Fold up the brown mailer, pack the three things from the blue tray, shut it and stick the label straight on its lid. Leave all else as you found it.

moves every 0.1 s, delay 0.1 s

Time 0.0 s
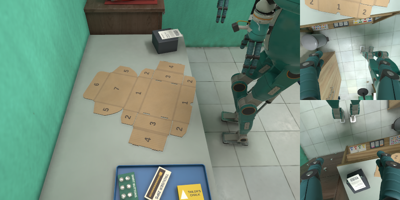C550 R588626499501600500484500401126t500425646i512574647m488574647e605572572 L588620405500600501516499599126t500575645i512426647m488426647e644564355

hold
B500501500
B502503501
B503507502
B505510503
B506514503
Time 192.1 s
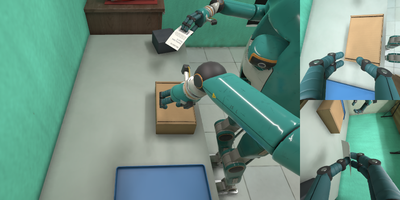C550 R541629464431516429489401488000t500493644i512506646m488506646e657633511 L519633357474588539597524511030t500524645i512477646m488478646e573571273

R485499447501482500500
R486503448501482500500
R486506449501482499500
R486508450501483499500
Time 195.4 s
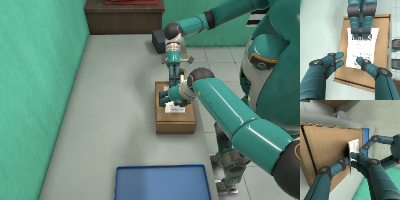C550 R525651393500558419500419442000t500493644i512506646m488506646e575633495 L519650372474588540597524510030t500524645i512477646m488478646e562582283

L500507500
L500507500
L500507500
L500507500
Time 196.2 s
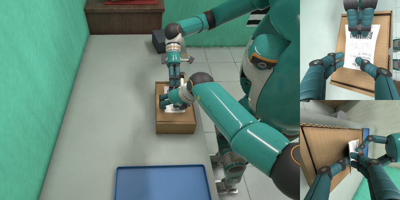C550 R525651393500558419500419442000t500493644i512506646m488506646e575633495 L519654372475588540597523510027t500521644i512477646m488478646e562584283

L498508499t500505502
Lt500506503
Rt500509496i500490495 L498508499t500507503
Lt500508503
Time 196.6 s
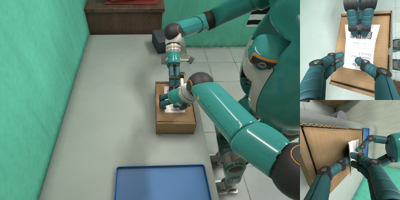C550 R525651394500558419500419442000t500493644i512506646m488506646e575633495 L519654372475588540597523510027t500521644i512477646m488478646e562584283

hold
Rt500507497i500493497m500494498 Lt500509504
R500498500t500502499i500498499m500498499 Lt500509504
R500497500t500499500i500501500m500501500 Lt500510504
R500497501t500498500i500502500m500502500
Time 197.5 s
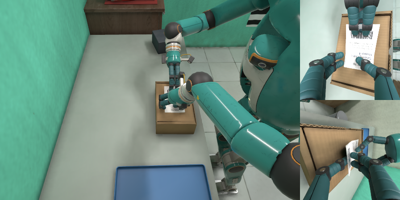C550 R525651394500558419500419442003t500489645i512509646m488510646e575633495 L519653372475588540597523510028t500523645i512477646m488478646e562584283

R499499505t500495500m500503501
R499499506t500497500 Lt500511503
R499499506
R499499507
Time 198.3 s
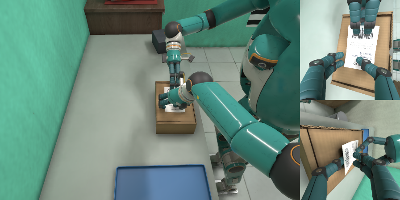C550 R526650395501558418500418442016t500481646i512514646m488514647e576633496 L519653372475588541597523510030t500524646i512477646m488478646e562584283

R497499508t500503498
R497499508
R497499508
R498499508t500503499 Lt500510502
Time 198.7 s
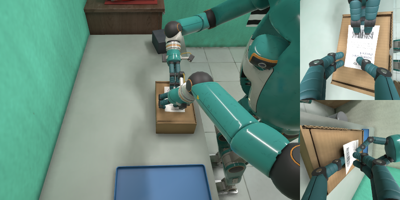C550 R526650396501558418500418442015t500482645i512514646m488514647e576633497 L519653373475588541597523511030t500524646i512477646m488478646e562584283

R498499508
hold
hold
Lt500509501
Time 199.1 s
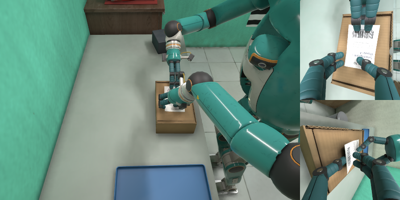C550 R526650397501558418500418442013t500484646i512514646m488514647e576633497 L519653373475588541597523511031t500525646i512477646m488478646e562584283

Lt500508501
hold
R498499504t500501499
R499500503
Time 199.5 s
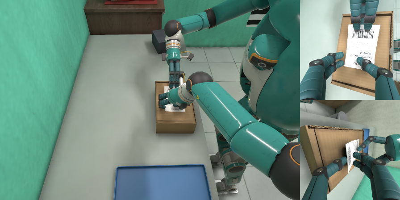C550 R525650398500558418500418442012t500485645i512514646m488514647e576633498 L519653373475588541597523511030t500525645i512477646m488478646e562584283

R499501502t500499501 L501509497t500507502
R499501502 L501510497t500507503
R499500502
R499500502
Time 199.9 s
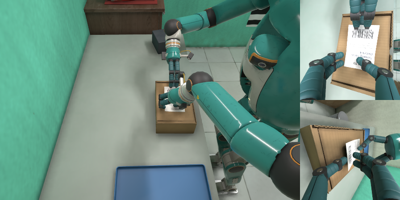C550 R525650399500558419500419442013t500485645i512514646m488514647e577632498 L519653373474588541597523511030t500524644i512477646m488478646e562584283

hold
hold
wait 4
R498501499
hold
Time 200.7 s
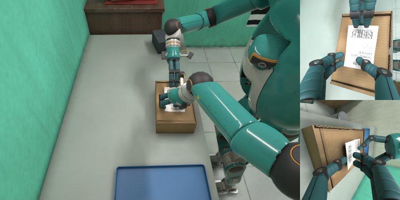C550 R525650400500558419500419442013t500484646i512514646m488514647e577632499 L519653373475588541597523510029t500523645i512477646m488478646e562584283

hold
R499500500
hold
R499499502
R500497505501500500500
R500492507
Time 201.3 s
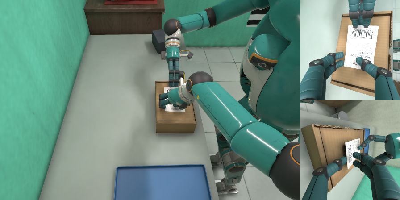C550 R525650400500558419500419442013t500484646i512514646m488514647e577632499 L519653373475588541597523510029t500523645i512477646m488478646e562584283

R500488507502500500500
R500488505502500500500
R501491503502500500500
R500495501 Lt500508503
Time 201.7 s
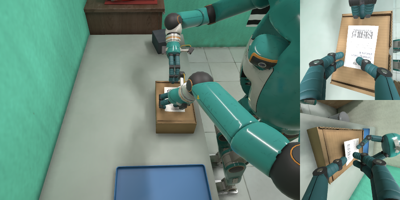C550 R525646403500560420500420440013t500484646i512514646m488514647e576629501 L519653373475588541597523510029t500523645i512477646m488478646e562584283

R499498500
hold
hold
R499501493 L499510497t500509503
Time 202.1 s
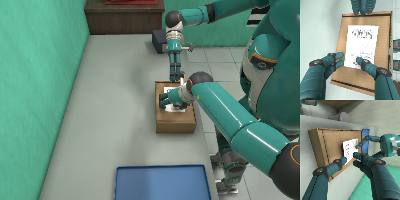C550 R526644404500561421500421439013t500484646i512514646m488514647e576629502 L519653373475588541597523510029t500523645i512477646m488478646e562584283

R499501485
R499502473
R499503464
R499507465 L500509497
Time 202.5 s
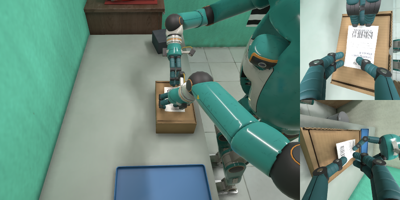C550 R526645395500561421500421439013t500484646i512514646m488514647e573629498 L519653373475588541597523510029t500524645i512477646m488478646e562584283

R499512472
R499513483
R500510491
R500506497 L500510498t500508502
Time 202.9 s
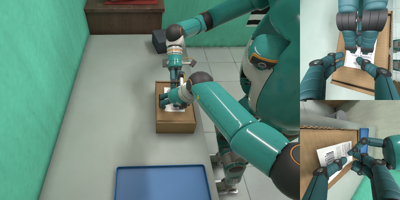C550 R526649385500561421500421439013t500484646i512514646m488514647e569632489 L519653373475588541597523510030t500524646i512477646m488478646e562584283

hold
R499501500
hold
hold
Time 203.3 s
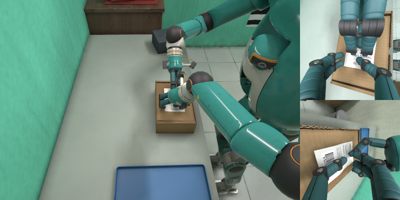C550 R526650385500561421500421439013t500484646i512514646m488514647e570633489 L519653373475588541597523510029t500524645i512477646m488478646e562584283

Lt500508502
R499501500
R499503500
R500504500
R500505500
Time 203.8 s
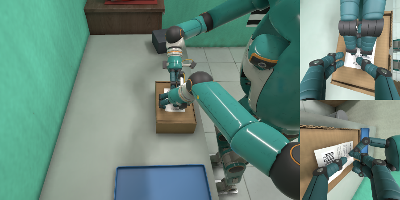C550 R526650385500561421500421439013t500484646i512514646m488514647e570633489 L519653373475588541597523510029t500524645i512477646m488478646e562584283

R499504499
R499505499
R499505502
R499504508t500497501
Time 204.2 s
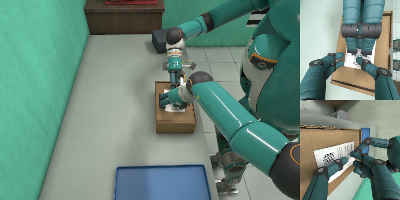C550 R526652385500561421500421439010t500487645i512514646m488514647e570633489 L519653373475588541597523510029t500524645i512477646m488478646e562584283

R499503513t500495502
R499503515t500493502
R499504515t500492502
R499504515t500491503
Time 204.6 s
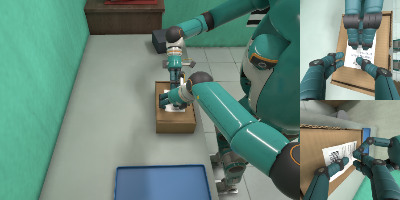C550 R526652388500560420500420440008t500489644i512514646m488514647e572633491 L519653373475588541597523510029t500523645i512477646m488478646e562584283

R499504515t500490503
R499504515t500490503 Lt500508502
R499504511t500489503
R499504507t500489503
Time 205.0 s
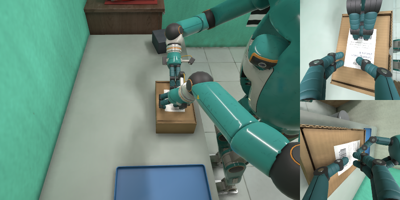C550 R526652394500560420501420440009t500488644i512514646m488514647e574633495 L519653373475588541597523510029t500523645i512477646m488478646e562584283

Rt500489503
Rt500488503
hold
R499502503t500479502i500508500m500508500
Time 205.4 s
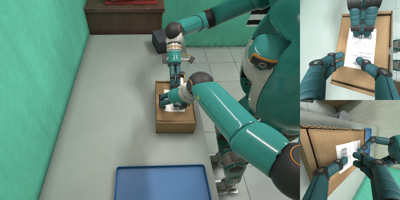C550 R526652395500561420501420439011t500486645i512514646m488514647e575632496 L519653373475588541597523510029t500523645i512477646m488478646e562585283

R499498503t500468500i500516500m500516500
R499490505t500458498i500523500m500523500
R500481509500499500500t500459497
R503476519t500468497 L499506497t500508503
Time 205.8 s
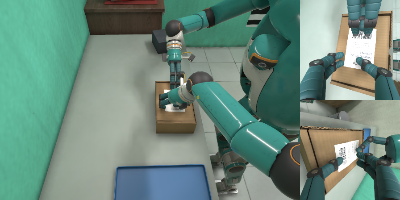C550 R526649396500560420501420440041t500469645i512527647m488527647e574631497 L519653373475588541597523510029t500523645i512477646m488478646e562585283

R506473532t500480497 L499502497
R508471543t500502500 L500493495
R510471548t500517503 L502482491500500501500
R510472549t500520503 L503472483t500500499
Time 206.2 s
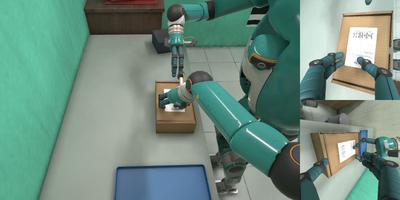C550 R528638409500561421501421439081t500440642i512538646m488538647e577625507 L519652372475588540597523510034t500528647i512477646m488478646e562584283

R510474548t500515502 L506470470t500495498
R508479540 L507471458t500494498
R506486528 L509472451
R504493515 L510474449
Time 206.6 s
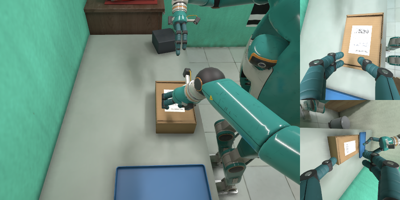C550 R532626428500561420501420439062t500459645i512538646m488538647e586617520 L521639360474588541596524511032t500526646i512477646m488478646e572574273

L509476449499500499500
L507479457
L505485469
L503493483
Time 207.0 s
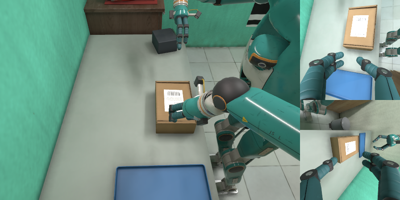C550 R533624432500561420501420439061t500460645i512538646m488538647e588615522 L525628340474588541597524511030t500525645i512477646m488478646e591564264

L501498494
hold
hold
hold
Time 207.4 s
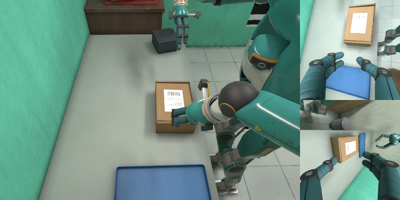C550 R533624432501561420501420439061t500460645i512538646m488538647e588615522 L526626335474588541597524510030t500525645i512477646m488478646e595562262

hold
R500501501 L500502500
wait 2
R501501500
hold
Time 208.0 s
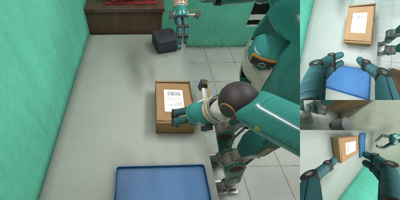C550 R533625432501561420501420439061t500460645i512538646m488538647e588615522 L526626335474588541597523510030t500525645i512477646m488478646e595562262

R500501500
hold
hold
hold
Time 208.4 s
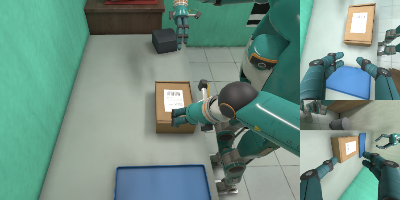C550 R533625432501561420501420439061t500460645i512538646m488538647e589615522 L526626335474588541597523510030t500525645i512477646m488478646e595562262

hold
hold
hold
hold
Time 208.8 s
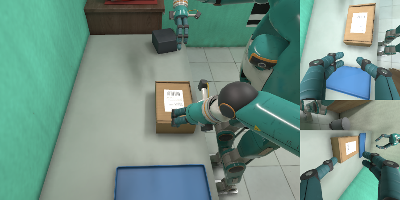C550 R533625432501561420501420439061t500460645i512538646m488538647e589615522 L526626335474588541597523510030t500525645i512477646m488478646e595562262

done
